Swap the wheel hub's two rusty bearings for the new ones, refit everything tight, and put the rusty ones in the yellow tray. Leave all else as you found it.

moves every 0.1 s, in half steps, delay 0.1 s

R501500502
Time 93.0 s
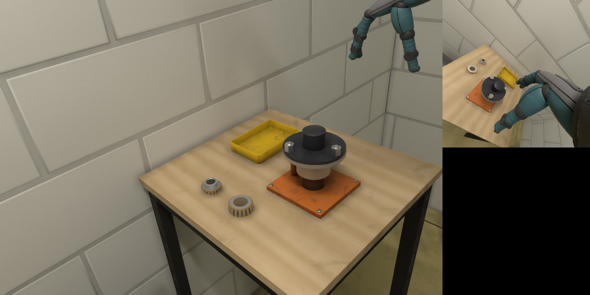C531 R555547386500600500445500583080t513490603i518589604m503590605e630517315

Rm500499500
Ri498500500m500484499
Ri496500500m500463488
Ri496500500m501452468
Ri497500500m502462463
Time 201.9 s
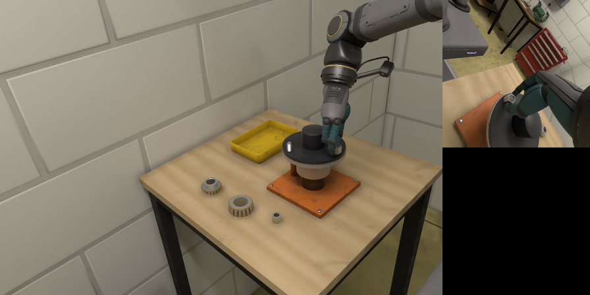C531 R544594402501600501431501427011t514522604i513555605m506537557e595519356

R504498502500644500500t499499501m500500504
R503500501500644500500
R503498501501634502500t499502500i499498500m499500502
R501498502502596503500t500506500i500495500
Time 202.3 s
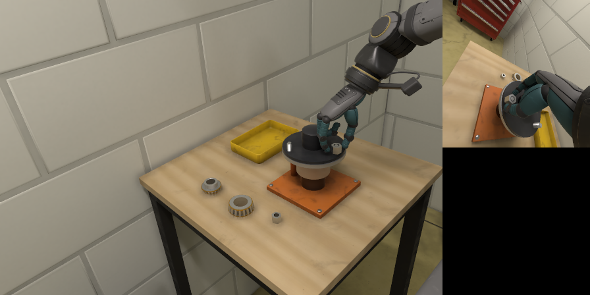C531 R545594401502600499401502511013t513521605i513557605m506536561e613517343

R499496503502552503500t500506500i500495500
Rt500505500i500494500
Rt500501499i500497499
R499500503t501507498i501492498m500501499
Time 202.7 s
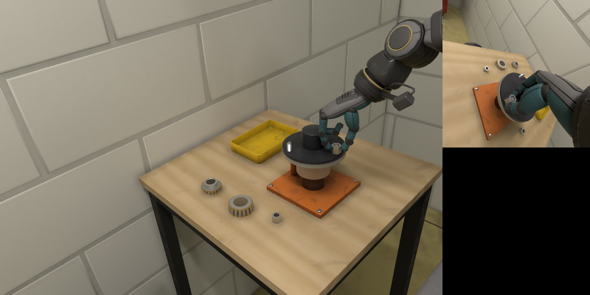C531 R544593401500600500406500533008t513524605i513553606m505536562e617518339

Rt501512496i502488496m500500497
Rt501511497i502491497
Rt501512497i502490497m500500497
Rm500500497
hold
R498500501500476500500t501507498i500494498m500500497
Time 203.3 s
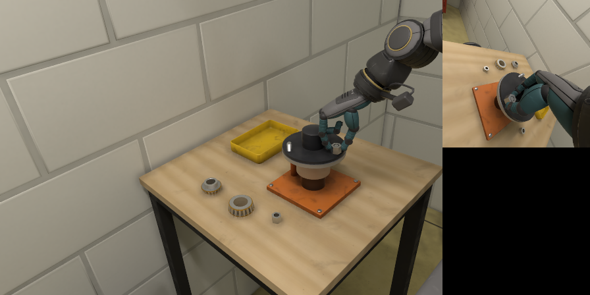C531 R544593402500600500406500533006t512526604i514552605m505536557e616518340

R498500501499432498500
R498500501499390498500m501500498
R497500502498366501500t501506498i501493498m500501498
R497498502499358503500t500507498i501492497
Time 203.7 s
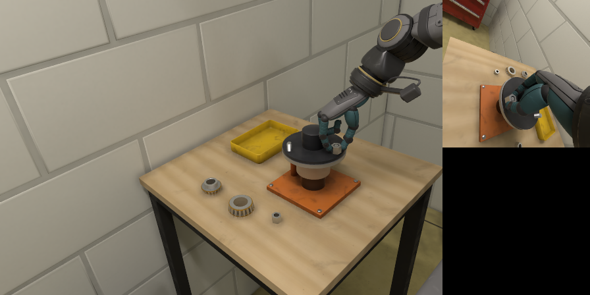C531 R544593401501600500401501485005t514526604i513552605m505537555e608517348

R497498502499354503500t500509498i502490497m500501498
R497498499499354503500t500511497i502490497
R497500499498354501500t500513496i502488496
R499500498500354500500t499514495i502487495
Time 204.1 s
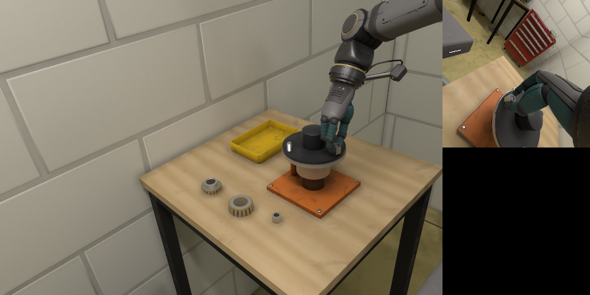C531 R544593401500600500454500411005t515527604i513551605m505538553e589521359

R499500498499354498500t499515495i502486495
R499498498499380498500
R498498501499424498500t499514495
Rt499507498i501493498
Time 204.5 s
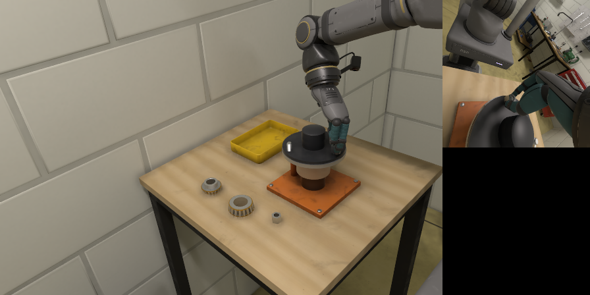C531 R544593401500600500513500401005t515527604i513551605m506538553e580526365

Rt500499500i500499500
R500500500500524500500i500501500
R499500503500570500500t500498500i500501500e524484486
R501500504501614502500t500498500i500502500
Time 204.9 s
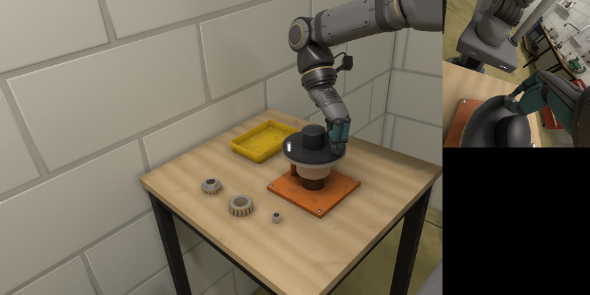C531 R544593401500600500496500400008t515525604i513553605m506538553e581526364

R501500504500636500500t500497500i500502500
R502498503500644500500i500502499
R504498502500644500500
R504498502500646500500i500501500m500500501
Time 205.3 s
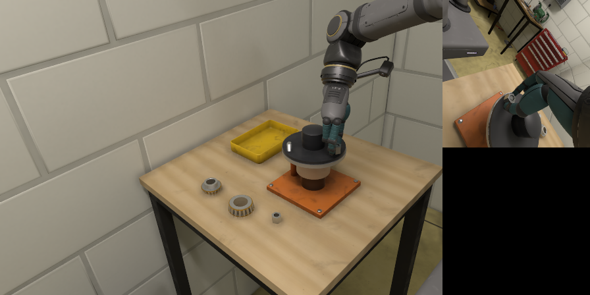C531 R544593402501600501424501435012t515522604i513555605m506538553e593520357

R504500502500646500500t499499500i500502500m500499505
R504500502500644500500m500500505
R503500501500642500500i500501500m500500505
R501498502501616502500t499504500i500495500m500500506
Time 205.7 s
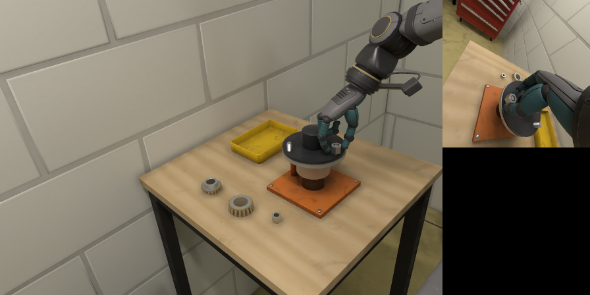C531 R545594401502600500400502502013t514522604i513557605m506537558e612517345

R499496503502574503500i500491500
Rt499504500i500492500
Rt499504500i499502500
R499500503500476500500t499500500i500499500
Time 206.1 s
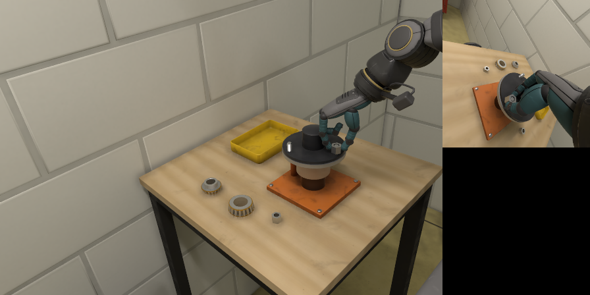C531 R544593401500600500406500533007t513525604i513552606m506537562e617518340

R499502503499432498500t500506499i501493498m500500499
R497502502499390498500t501511496i502486495m500500497
R495500503498366501500t501515495i503483494
R497498502499358503500t501513496i502486495m500500497
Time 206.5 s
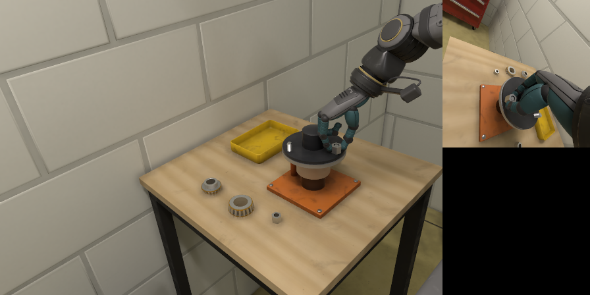C531 R544593402501600500403501475005t513526604i513551605m506537560e609517348

R497498502499354503500t501514495i502486495m500500497
R496498501498354501500t501515495
R497500499500354500500m500500497
R497500499500354500500
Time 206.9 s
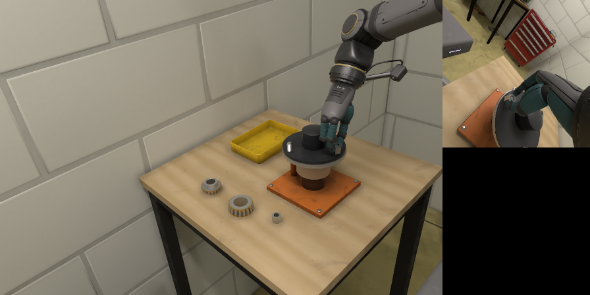C531 R544593401500600501454501411005t515526604i513551605m506537557e589521359

R499500498500354500500
R497498499497380499500t499514495m500500498
R498498501499424498500
Rt499507498i501493498m500500499
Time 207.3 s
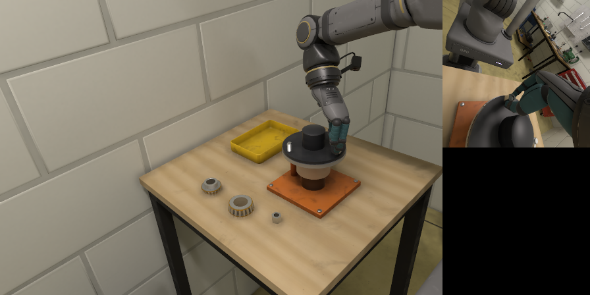C531 R544593401500600500513500401005t515527604i513551605m506537555e579527364

R498500501t500499500i500499500m500500501
R498500501500524500500i500501500
R498500501500570500500t500498500i500501500
R501500504500614500500t499498500i500502500e545474477
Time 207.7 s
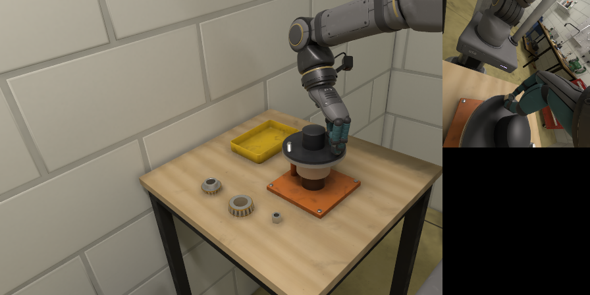C531 R543593401500600500496500400008t515524604i513553605m506537556e580526364

R503498505500636500500t500497500i500503500
R503498505500644500500
R502498503500644500500
R504498502500646500500t499499500i500502500m500499502
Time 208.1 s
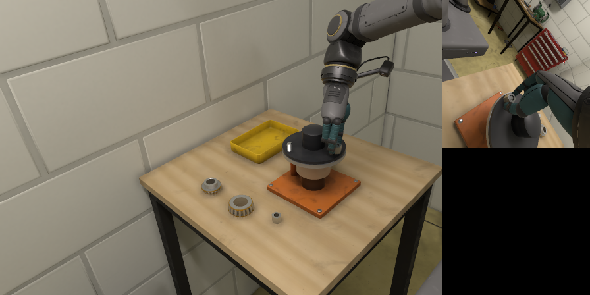C531 R544593402501600501424501435011t515522604i513556605m506537556e592520357

R503498501498644501500m500499503
R504498502498644501500t498499500m500499504
R504500502500642500500i500501500m500499503
R501498502501618502500t499504500i500495500m499501504
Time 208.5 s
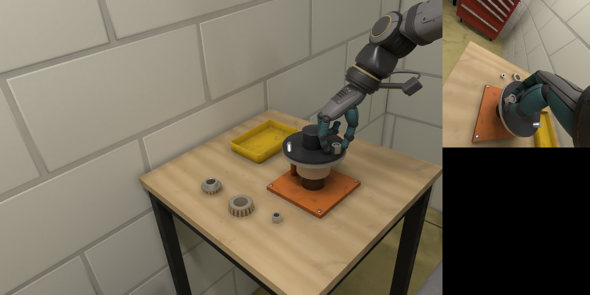C531 R545594402501600499400501502012t513522604i513557605m506536559e612517346

R499496503502574503500
Ri500495500
Rt499504500i500494500
R499500503499478498500t500502500i500496499
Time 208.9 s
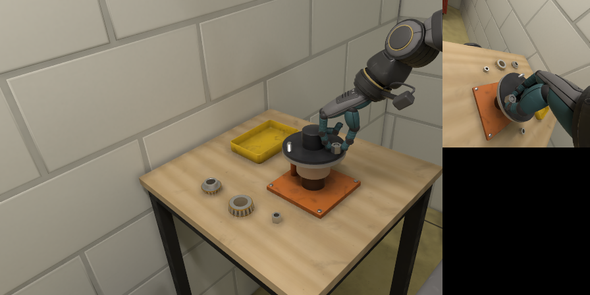C531 R545593402500600500406500533007t513525605i513552606m505537562e618518341

R498502501499432498500t500507498i501492497m500500498
R497502502499390498500t501511496i502489495m500500497
R497500502500364500500i502489496
R497498502501356502500t501511497i502488496m500500497
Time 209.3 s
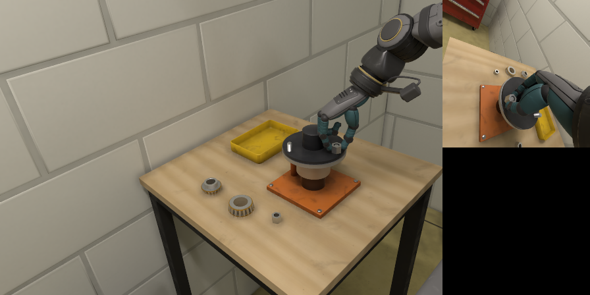C531 R544593402501600500401501485006t513526604i513551605m505537560e609517348

R496498501499354503500t501513496i502487495
R497498499499354503500t500514496i502486495m500500497
R497498499498354501500t500515495i502486495
R497500499498354501500m500500497
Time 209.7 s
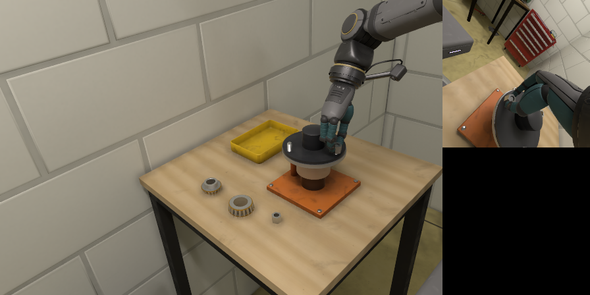C531 R544593401500600501445501416005t514526604i513550605m505537557e588521358

R497500499499356498500
R498500501497380499500
R498500501499424498500m500500498
R498500501500466500500
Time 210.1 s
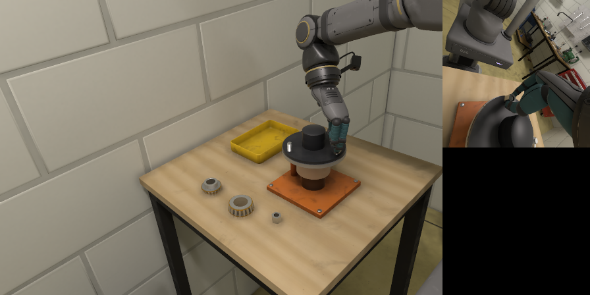C531 R544593401500600500515500401005t514526604i513551605m505537554e578527364

hold
hold
hold
Rt500507498i501492498
R498500501500508500500t499500500i500499500
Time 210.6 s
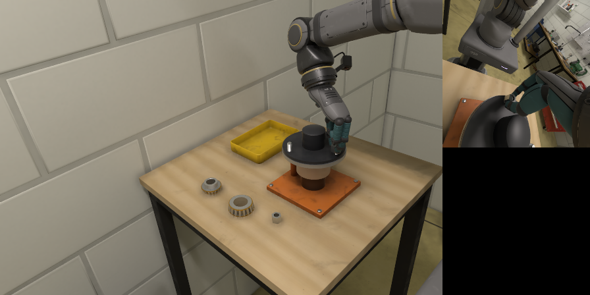C531 R544593401500600500517500402005t514526604i513551605m505537554e578527364

R499500503500548500500t500499500i500501500
R499500503502592499500t500498500i500501500
R501500504502628499500t500498500i500502500e555466471
R502498503500642500500t500497500i500503500
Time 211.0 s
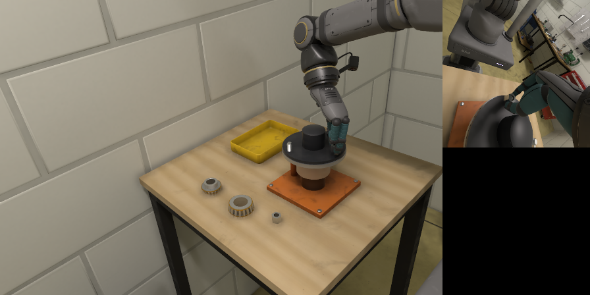C531 R544593401500600500487500401008t514524604i513553605m505537554e582524362

R502498503501646502500
R502498503501646502500t500499500i500503500m500500502
R504498502500644500500t500499500
R504500502498644501500i500502500m500499506
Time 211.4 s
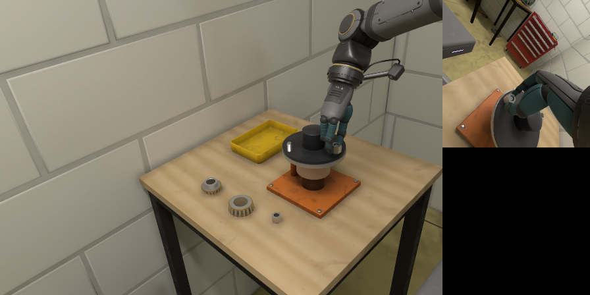C531 R544593402501600501412501452012t514522604i513556605m505537555e599518353

R504500502498642501500t499499501m500500504
R504498502501634502500t499502501i500496500m500500507
R501496502501596502500t499504500i500495500m500500504
R499496503502554503500t500506500i500494500
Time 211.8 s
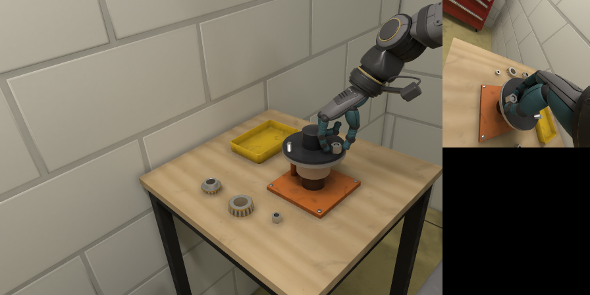C531 R545593401501600500403501525010t513523605i513555606m505536561e617518342

Rt500506500i500494500
R498500504500500500500i500499500
R499500503500476500500t500505498i501493498
R498500501499452498500t501511496i502488495m500500498
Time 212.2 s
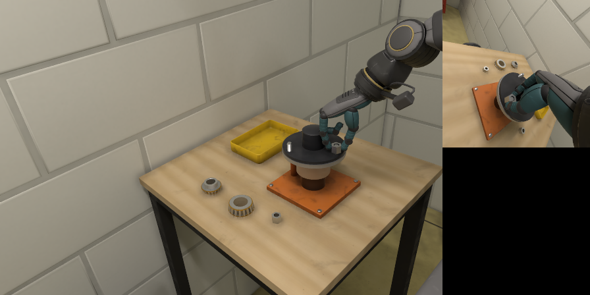C531 R545593402500600500405500530006t513526605i513553606m505536562e618518342

R498500501500424500500t501516494i503483493m500500497
R497500502500402500500
R497500502500384500500i503484494m500500497
R497498502498380501500m500500497
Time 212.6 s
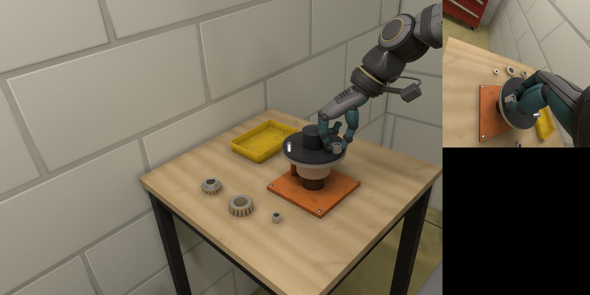C531 R544593402501600500402501481004t513527604i514551605m505537559e608517349

R497498502499410503500
hold
R500494500t502516494m500500497
R500492500
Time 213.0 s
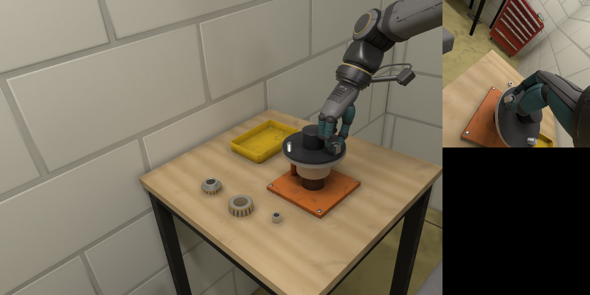C531 R544593402500600500417500445004t513527604i515551605m505537556e597518354

R500492500
Rm500501498
hold
hold
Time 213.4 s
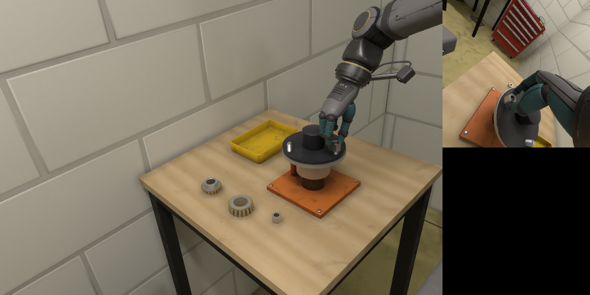C531 R544592402500600500417500445005t513527604i515551605m505537553e597518353

R499484503
R500468500t502514496i501486495
R494460492500498500500t502513496
R487468477500496500500i501487495
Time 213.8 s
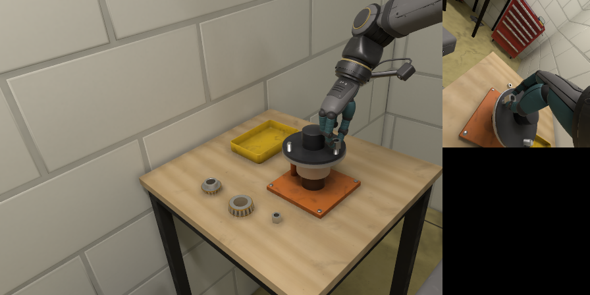C531 R544589402500600500417500445005t513527604i514551605m505538553e599518353

R472500454500494500500i501487496
R458538434499492498500t501513496
R447576417500492500500t501512496
R444600410500492500500
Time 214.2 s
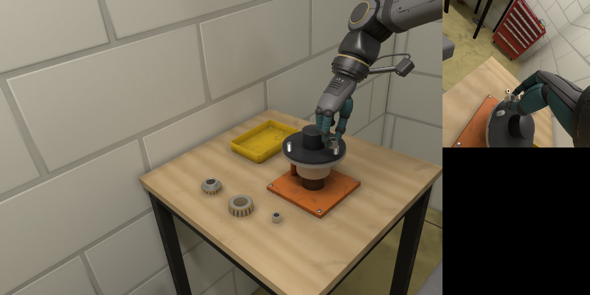C531 R538592392500600500419500441005t514527604i513551606m505538553e600518351

R444612405500492500500
R448616412500492500500
R459612431500494500500
R474600455500496500500
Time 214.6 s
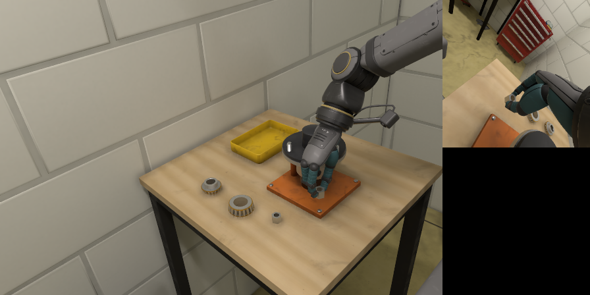C531 R529611377500600500422500438005t514527604i513551606m505538553e593519351

R487576477
R497552492t500509498i501490497
R500526500t500503499i500497499
Rt500499500i500501500
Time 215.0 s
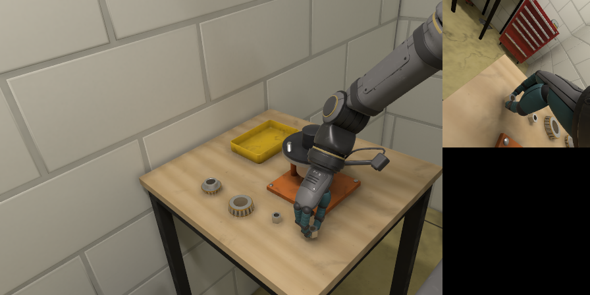C531 R527621374500600500422500437006t513526604i513551606m505538553e585521353

Rt500499500
R500500500t500498500i500502500
Rt500498500i500502500
Rt500495500i500506500m500500501
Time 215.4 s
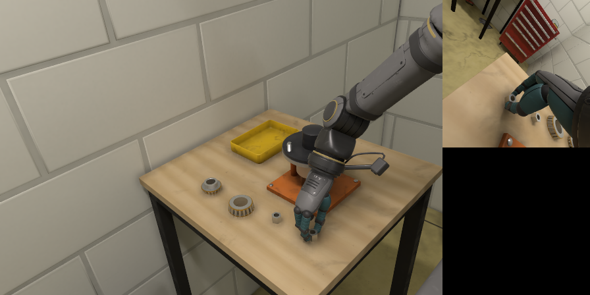C531 R527622374500600500422500437009t513524604i513554606m505538553e585521353

Ri500505500m500499504
Rt500498500m500499503
R501498502m500499506
R501480502m500500505
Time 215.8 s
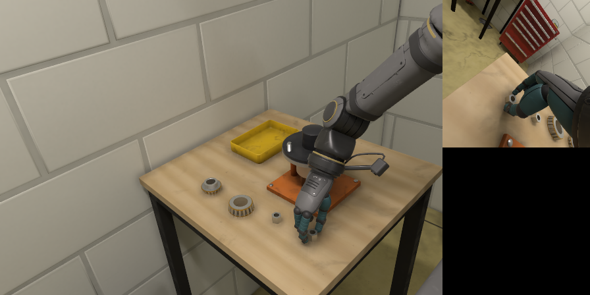C531 R527622374500600500422500437014t513521604i513559606m505536557e585521353

R499458503t500499500m500500503
R502428511500514500500t500493500i500506499m500500502
R504404524500534500500t500488500i500511499m500500502
R511386548500556500500t500483500i500516500
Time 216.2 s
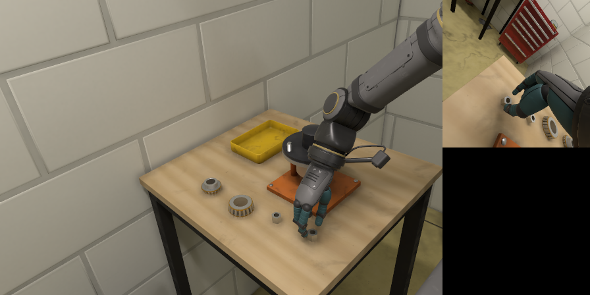C531 R527612375500600500418500442021t513516604i513563605m505536561e593519351

R517376573500568500500i500513500
R523376595500574500500t500491500m500500501
R527382609500578500500
R528396614500578500500
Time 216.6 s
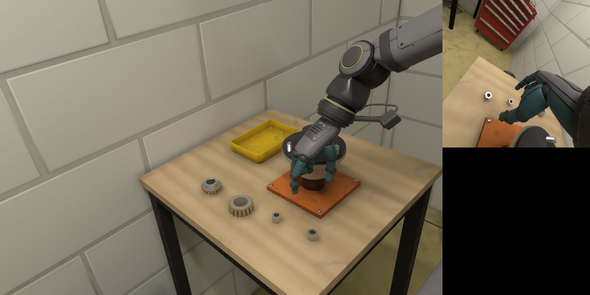C531 R531592389500600500402500479041t513503604i513576605m505536562e609517348

R527412612500578500500
R523440603500576500500
R519468586500572500500
R514496560500560500500
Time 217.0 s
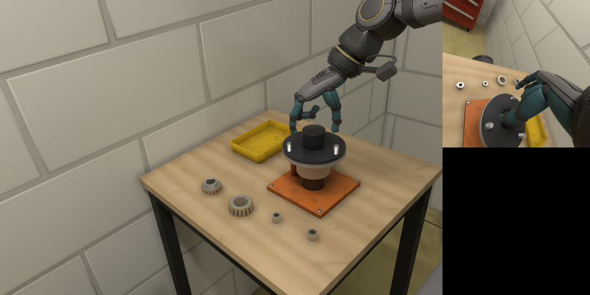C531 R534581404500600500402500518042t513502604i513576605m505536562e612517346

R507516536500544500500
R504520517500526500500
hold
R499506503
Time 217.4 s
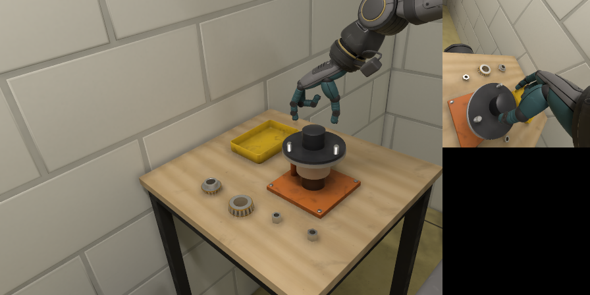C531 R536583411500600500409500542042t513502604i513576605m505536562e611517346

hold
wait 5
Ri500501500
Rt500498500i501503500m500501507
Rt500493500i504508500m499506524
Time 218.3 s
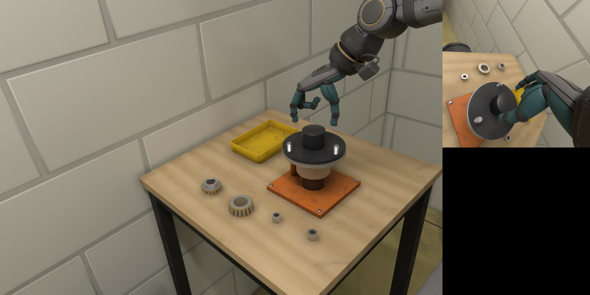C531 R536583411500600500409500542042t513502604i513577605m505536562e611517346

Rt500490500i505511500m499528539
Rt500490499i506510499m500548535
hold
Rm501531505
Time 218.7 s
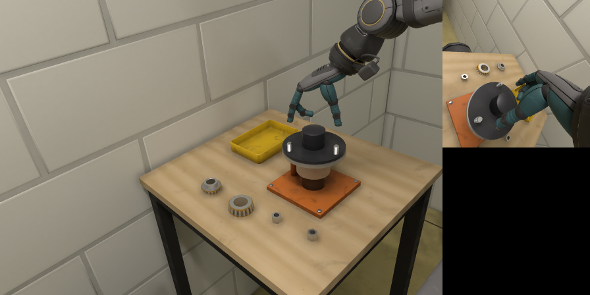C531 R536583411500600500409500542074t513492604i519588604m504568604e611517346

Rm501514500
hold
R501500502500502500500t500504501i500496501m500493500
Rt500510501i500490501m500488500
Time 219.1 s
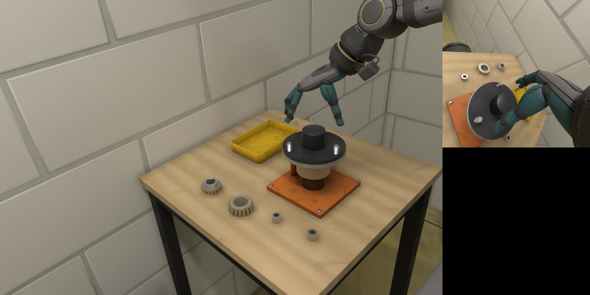C531 R536583411500600500409500542080t513490603i520589604m505589605e611517346

Rt500513501i500488501
Rt499509501m500501500
R500504500t500509501m500497500
R501514502t500501500i500498500m500496500
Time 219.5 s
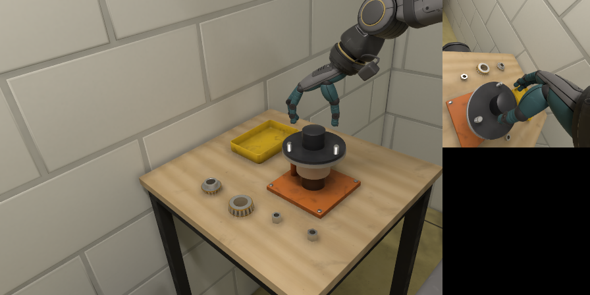C531 R536583411500600500410500543063t513503605i520577605m505580606e611517346

R501526502t500502499i500497500m500495500
R501534504i500497500m500497500
R501536504t500503500i500497500m500497500
R499534503t500515500i500491500m500491499
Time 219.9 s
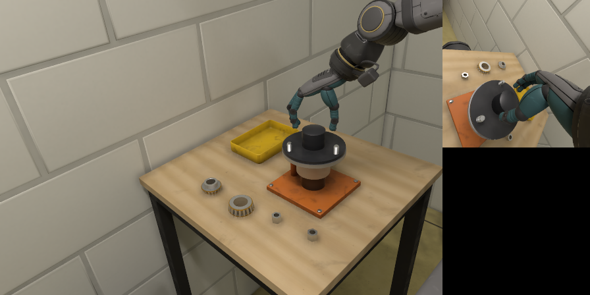C531 R536588411500600500410500543056t513505604i520574605m505574605e610517346

R501530502t500504500i500497500m500497500
Rt500506500i500493500m500493500
R501510502t500497500i500495500m500495500
Rt500498500
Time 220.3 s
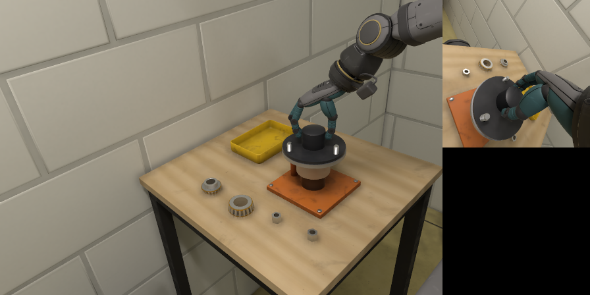C531 R536591411500600500410500543044t513512605i520568606m505568605e609517347

Rt500502500i500499500m500499500
Rt501514498i500495499m500495499
Rt501524495i499490498m500490497
Rt502526493i499487497m500487496
Rt502527493i498484497m500485496
Rm500485496
hold
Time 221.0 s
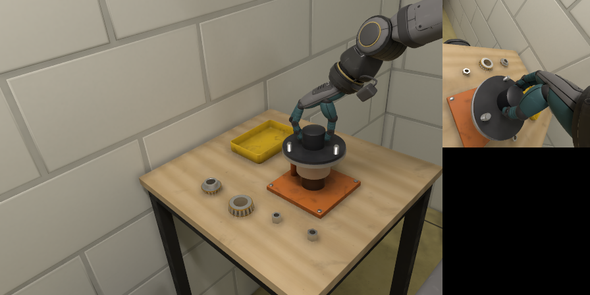C531 R536592411500600500410500543039t513514605i520565605m505565605e608517347

hold
R501478502
R501458502
R501432502
R504420499
R527420494500502500500
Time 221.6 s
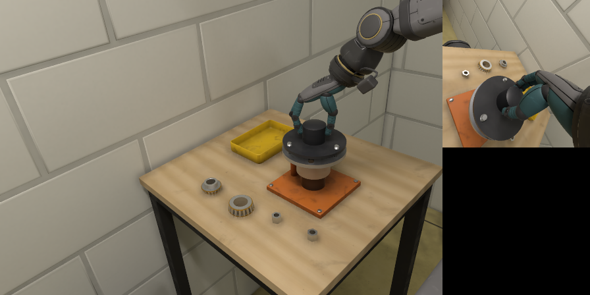C531 R536585411500600500410500543039t513514605i520565605m505565605e611517346

R555436489500504500500e563508472
R596464489500506500500
R625496496500508500500
R638532512500510500500
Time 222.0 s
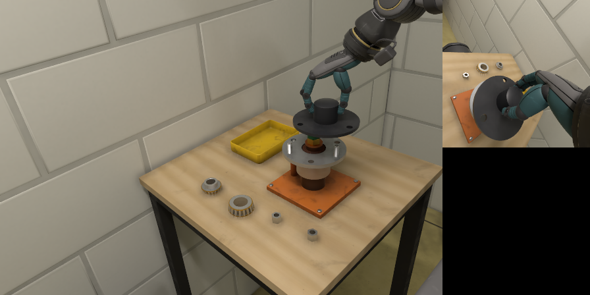C531 R546576409500600500411500545039t513514605i520565605m505565605e623519340

R634562524500510500500
R615590536500508500500
R595610545500508500500
R568626548499506498500
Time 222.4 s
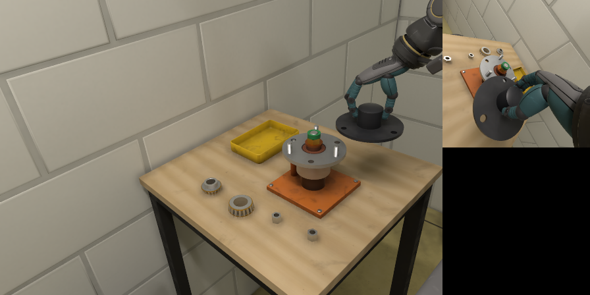C531 R567587413499600500413499550039t513513605i520565605m505565605e630521338

R547632548499506498500
R526622538501506497500
R513604527e482500577
R506574516e498506559
